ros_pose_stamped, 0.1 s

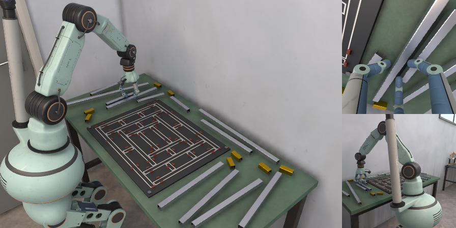R 433 160 26, 1 0 -100, -2 100 0, 44, tips 0 -30 147, 26 15 147, -26 15 147. Base. Camera -239 -1112 844, 49 67 -56, 79 -61 -3
pose: {position: {x: 0.4328, y: 0.1596, z: 0.0261}, orientation: {x: -0.009, y: 1.000, z: 0.001, w: 0.004}}
gripper: {position: 0.0438}
thumb: {thumb_x: 0.0000, thumb_y: -0.0299, thumb_z: 0.1466}
index: {index_x: 0.0260, index_y: 0.0149, index_z: 0.1466}
middle: {middle_x: -0.0258, middle_y: 0.0148, middle_z: 0.1466}
base: {forward: 0.0000, left: 0.0000, turn_left: 0.000}

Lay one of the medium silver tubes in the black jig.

pose: {position: {x: 0.4327, y: 0.1606, z: 0.0141}, orientation: {x: -0.009, y: 1.000, z: 0.001, w: 0.004}}
gripper: {position: 0.0436}
thumb: {thumb_x: 0.0000, thumb_y: -0.0299, thumb_z: 0.1469}
index: {index_x: 0.0255, index_y: 0.0152, index_z: 0.1467}
middle: {middle_x: -0.0255, middle_y: 0.0152, middle_z: 0.1467}
base: {forward: -0.0002, left: 0.0000, turn_left: 0.000}
